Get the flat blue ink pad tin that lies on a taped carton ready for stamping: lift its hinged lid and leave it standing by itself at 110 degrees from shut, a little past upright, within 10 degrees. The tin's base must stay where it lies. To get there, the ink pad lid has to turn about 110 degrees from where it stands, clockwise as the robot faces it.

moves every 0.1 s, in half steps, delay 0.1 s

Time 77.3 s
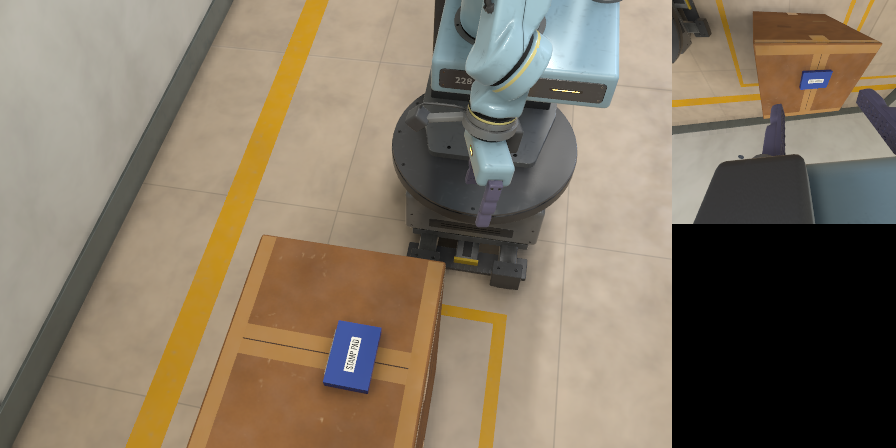C554 R533688402485598485505485401072e553578463

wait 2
R497504497499504498500
R495510491496508498500
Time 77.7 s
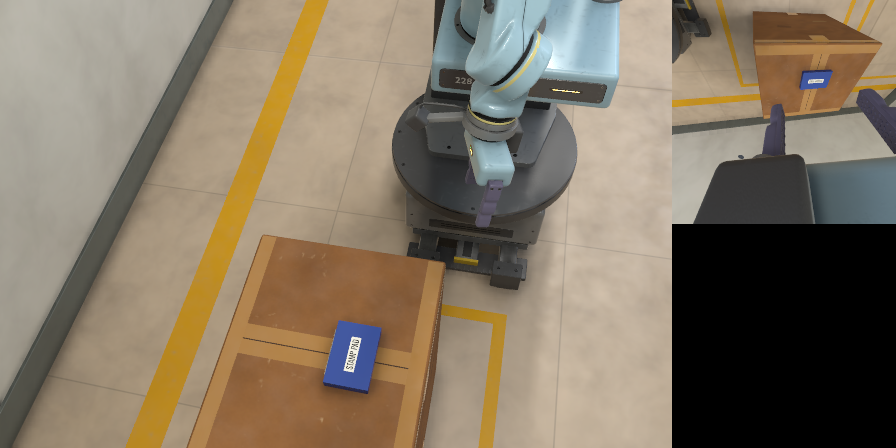C554 R533688402485598485505485401072e553578463

R494516484495514497500
R493520480492520494500
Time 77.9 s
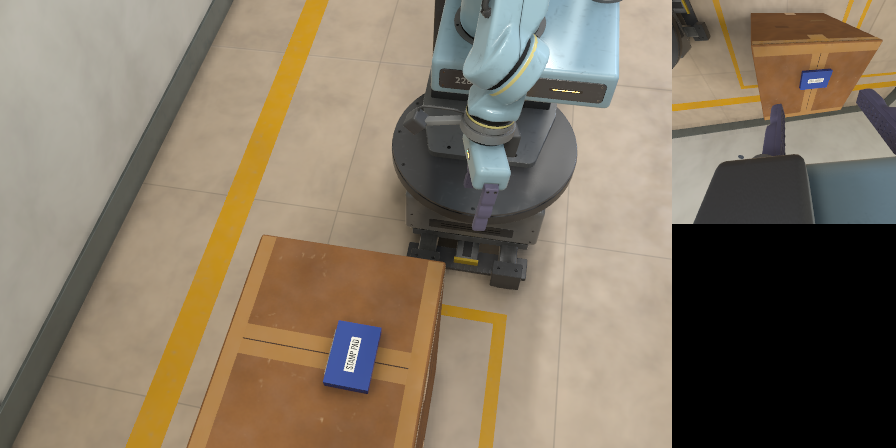C554 R532689401485598484502484401072e553578462

R488528476489526493500e484518475
R485532470488530492500e480522470
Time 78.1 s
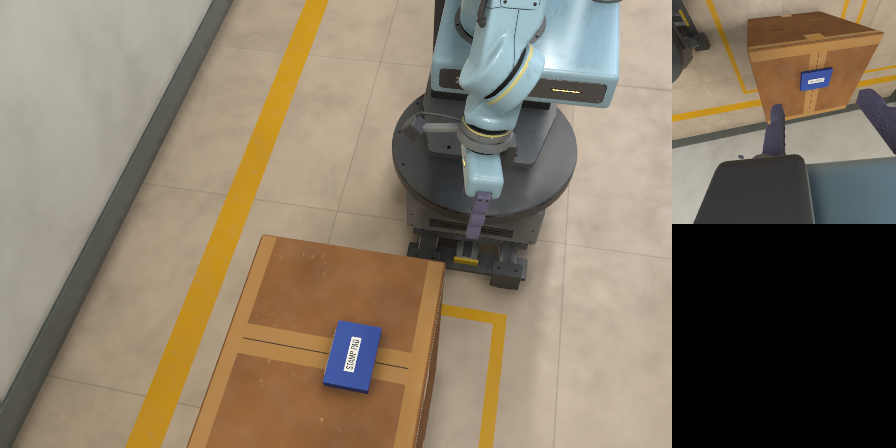C554 R531692398486597482492480402072e552580460

R483538467487536490500e480528464
R480544464484540487500e478532461
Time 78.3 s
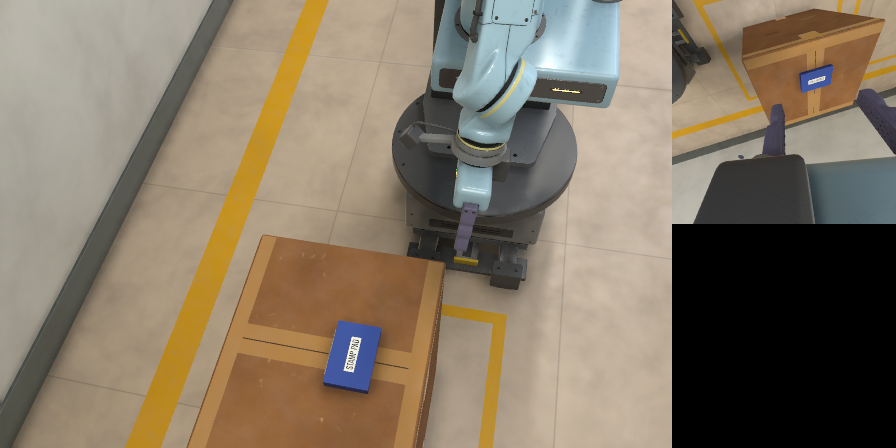C554 R529696394487597479479476405072e550582457

R477548464483542486500e475534461
R473550462483546486500e471538459
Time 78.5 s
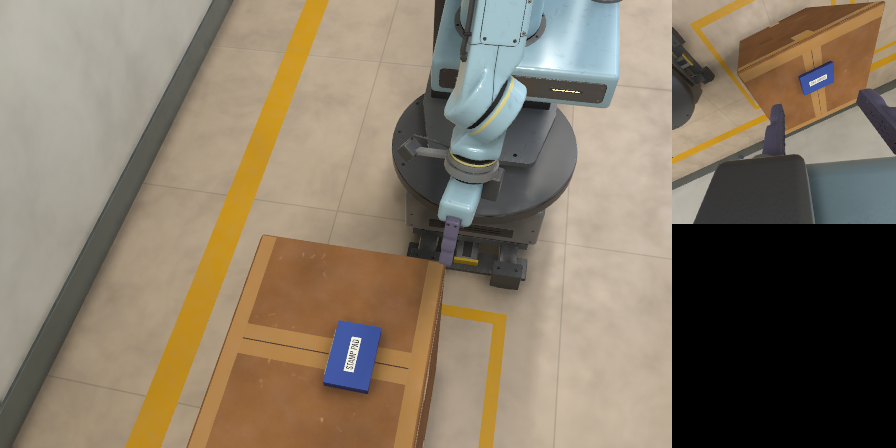C554 R528700392488596476467473409072e547586452

R472552464481548484500e469542461
R467556465479552484500e468546462
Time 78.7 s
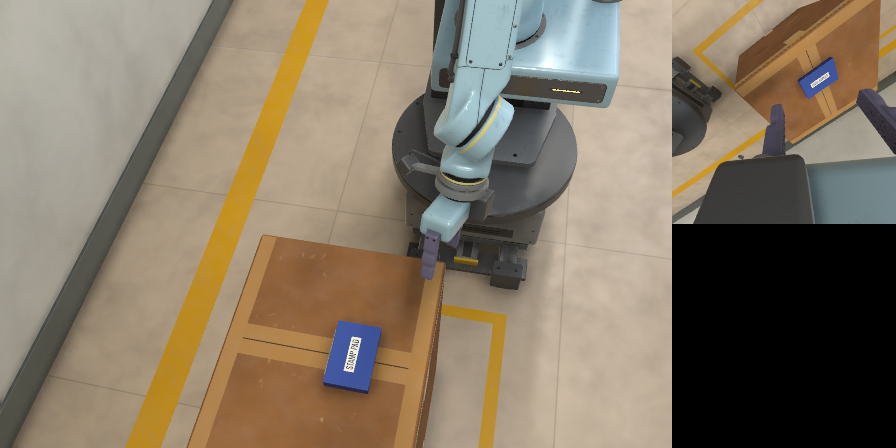C554 R524707386489595470446469421072e544590448

R467558467480552483500
R467558470479552481500
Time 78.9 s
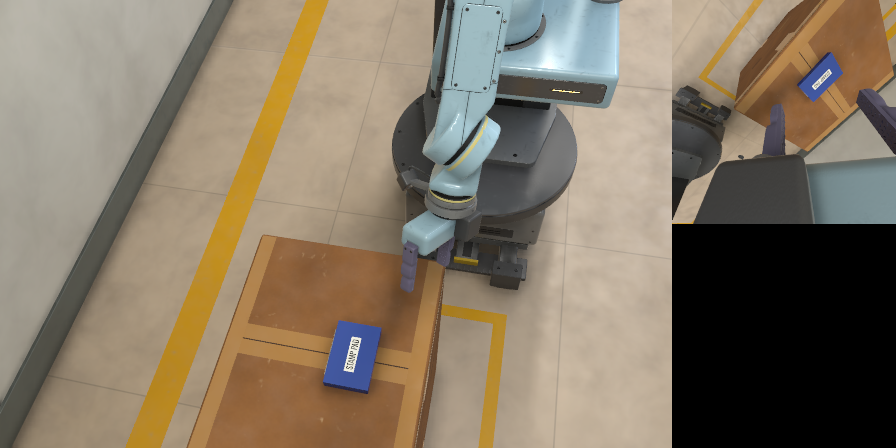C554 R520713383488593465430468436072e541595444

R462556474479552481500
R463554478482550481500
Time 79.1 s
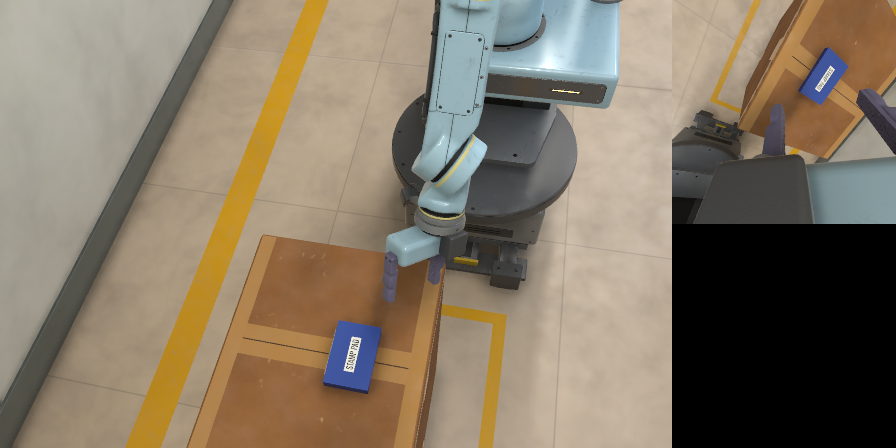C554 R517720380488591461417469454072e537601440

R463554481482548481500e467548473
R466550484480546483500e471548475
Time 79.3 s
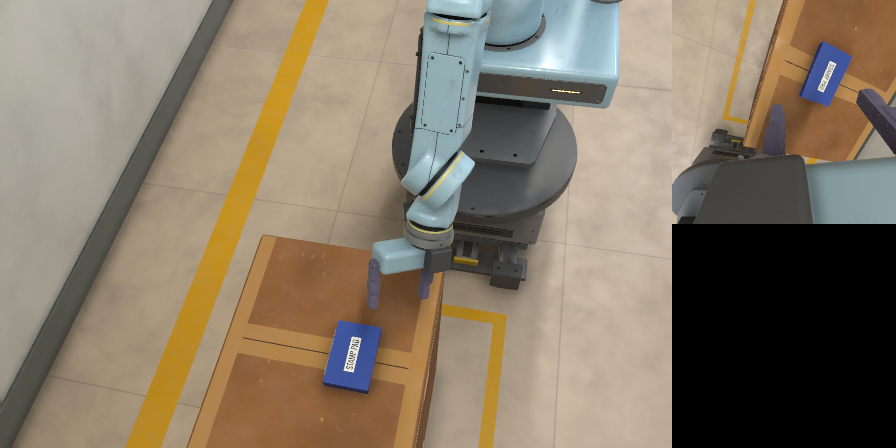C554 R512726377486589457407473473072e532606437

R468544487483542483500e472544482
R471542493484538484500e471542485
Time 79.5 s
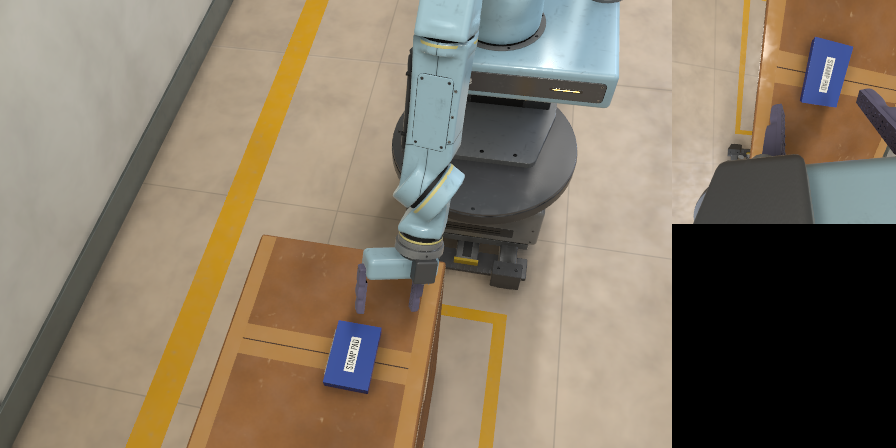C554 R509731376485587453403478491072e529611434

R475538495486534486500e474536488
R478530495488528489500e479532491
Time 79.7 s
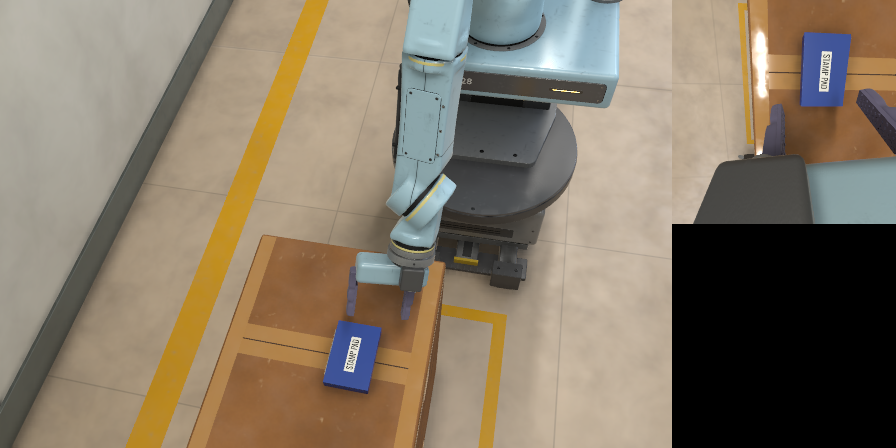C554 R506736375483585450402484506072e526616432

R482524497491522492500e484526493
R489518499492516494500e488518495
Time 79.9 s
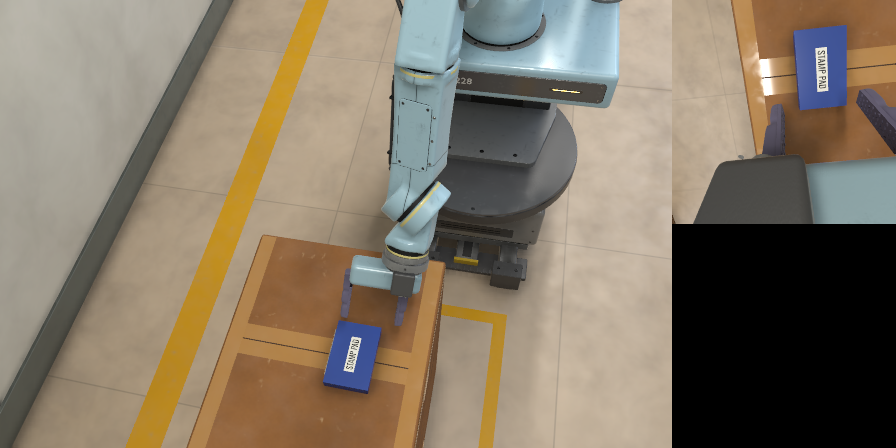C554 R504738375482584449402487514072e523620431

R492512499496510495500e492512496
R494506500499504498500e497506500
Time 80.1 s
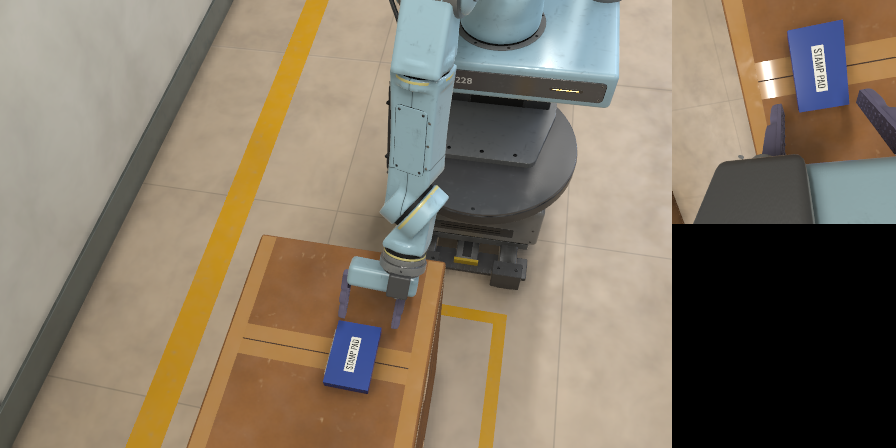C554 R502741374480583448403491522072e522622430

hold
hold
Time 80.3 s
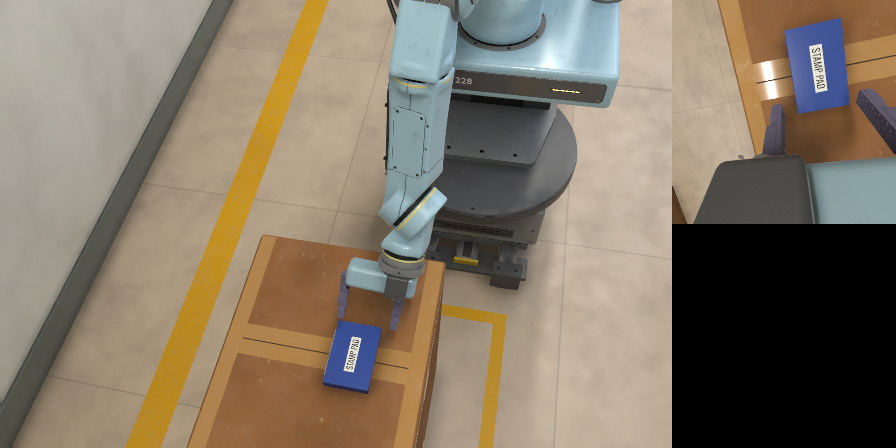C554 R502741374480583447403491523072e521622430

hold
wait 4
R495508491
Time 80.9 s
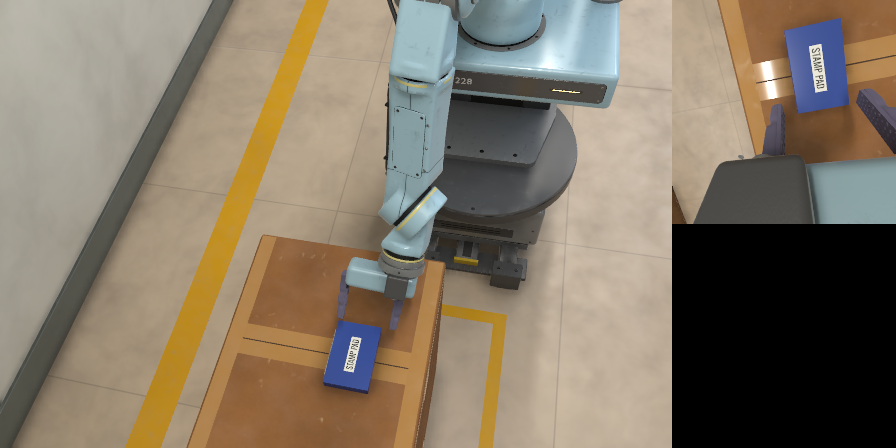C554 R502741374480583447403491523072e521622430

R489516481
R484524472
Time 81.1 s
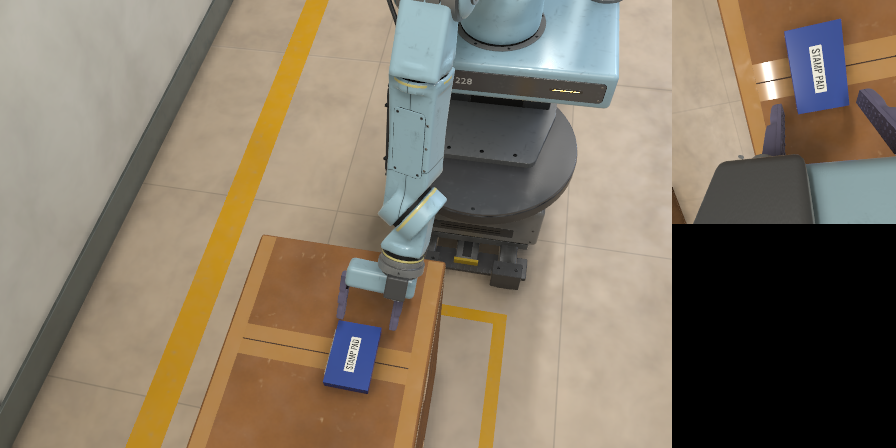C554 R501741374480583447403491523072e521623430

R480524467499500498500
R481526469
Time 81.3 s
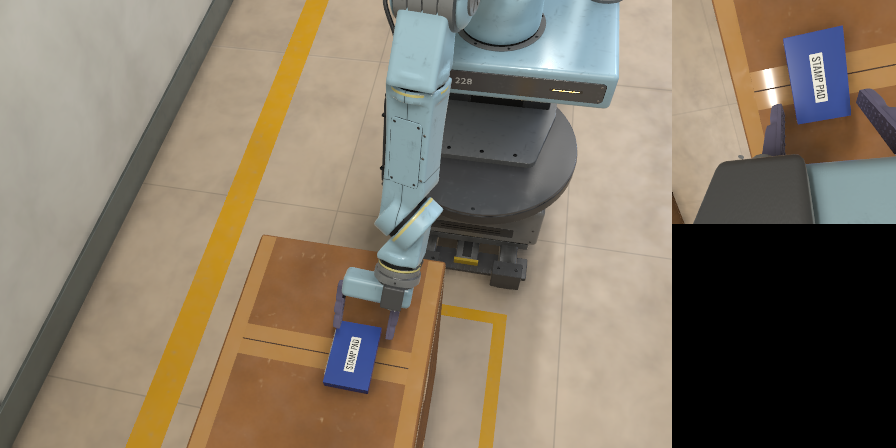C554 R500743371480583448403491523072e520627429

R487526475
R493522482
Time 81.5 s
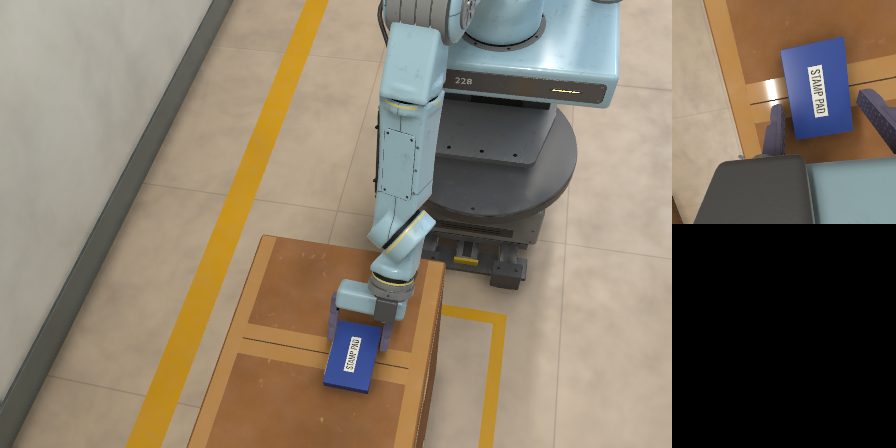C554 R498746368480583447403492523072e519631428

R495514491
R496506498
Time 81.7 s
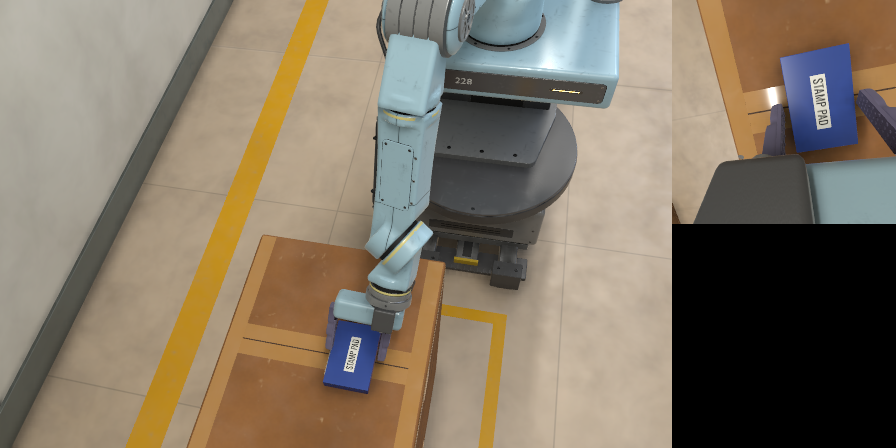C554 R497749365481583447403492523072e518634427

R497502500
R496500501500500497500
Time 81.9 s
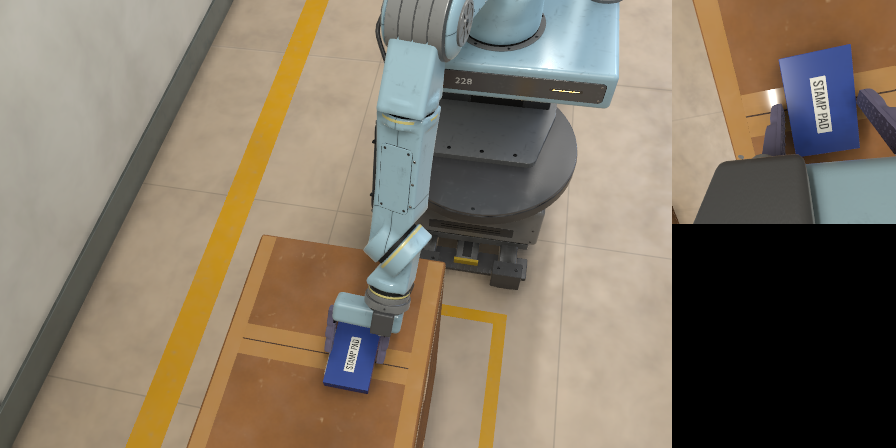C554 R496750365481583447403492523072e518635427

R496500501
R494500502498500491500
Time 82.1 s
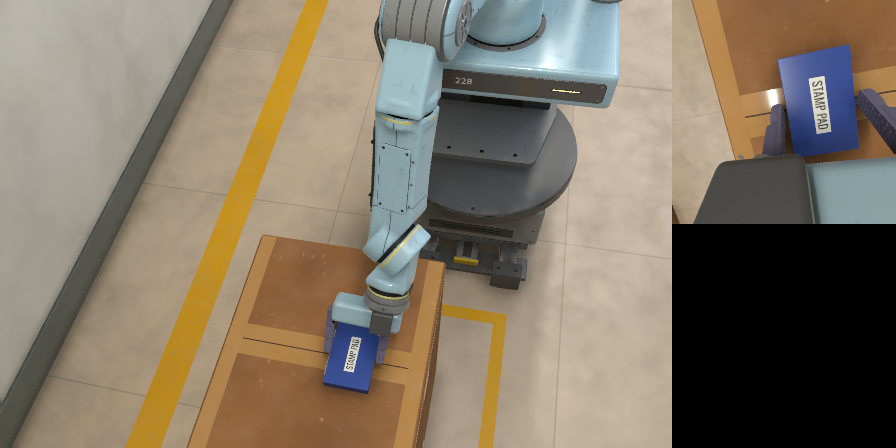C554 R496751365481583447403493523072e517635427

R497500500497498484500
R496500501498500488500
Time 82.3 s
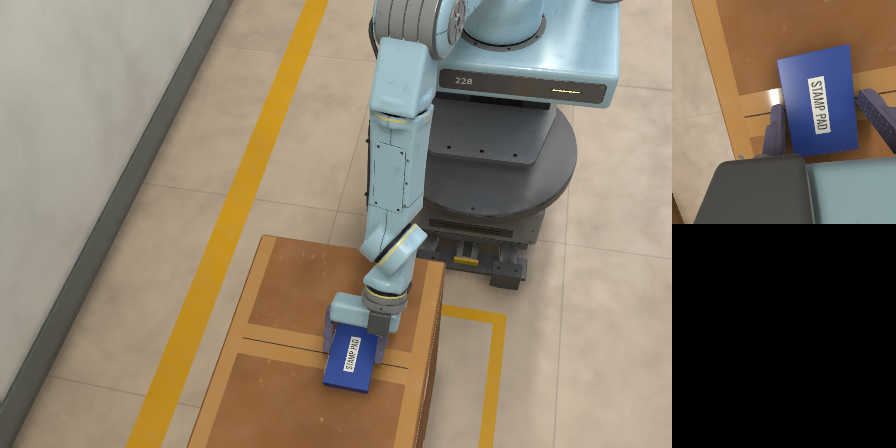C554 R495751365484583447403495523072e514635428

R500502500
hold
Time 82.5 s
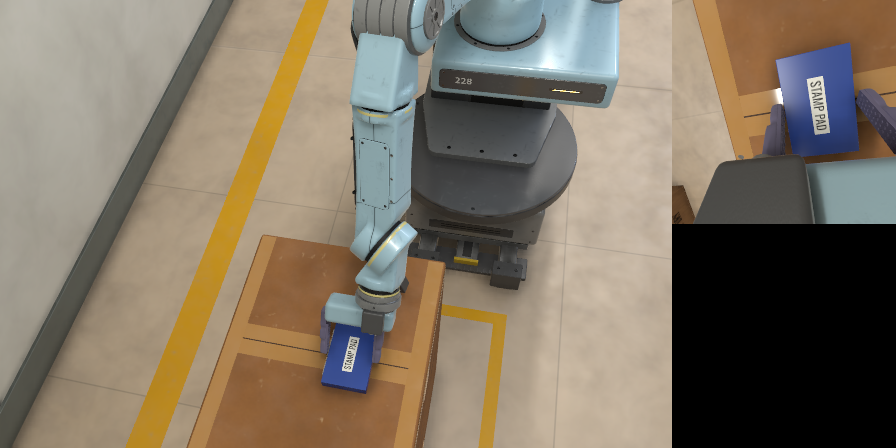C554 R495750365487583446403500523072e509636431

hold
R498502501
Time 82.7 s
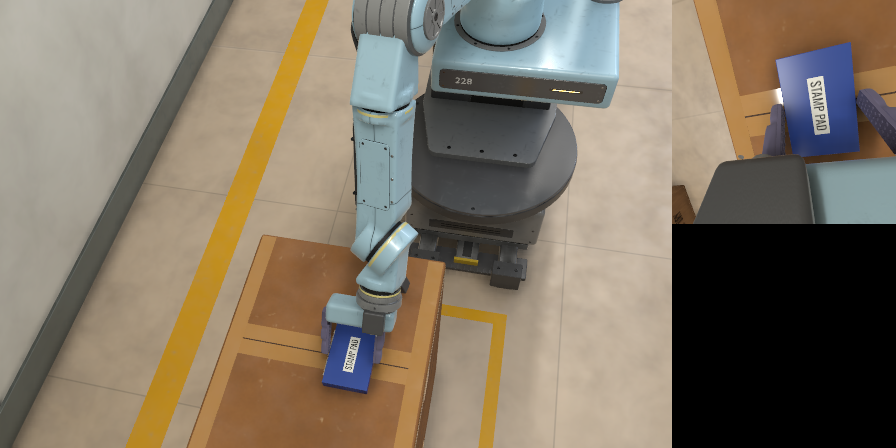C554 R495750365488583446403500523072e509636431

hold
hold
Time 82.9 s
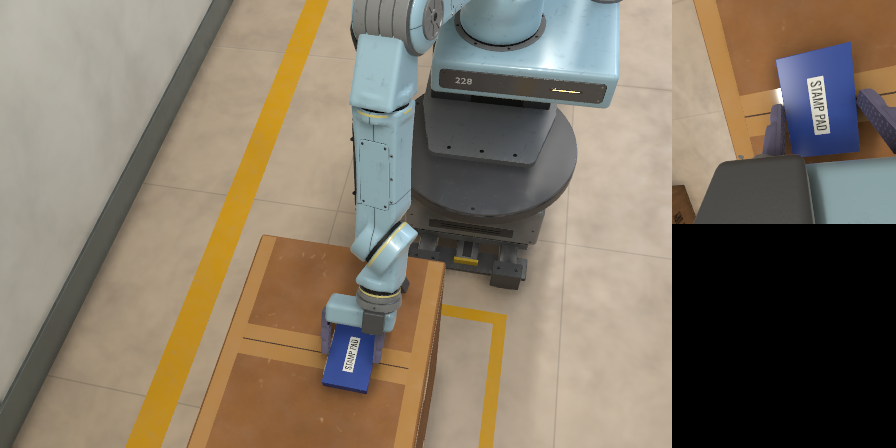C554 R495751365488583446403500523072e509636431

R500498500499500496500
R500494500498500488500
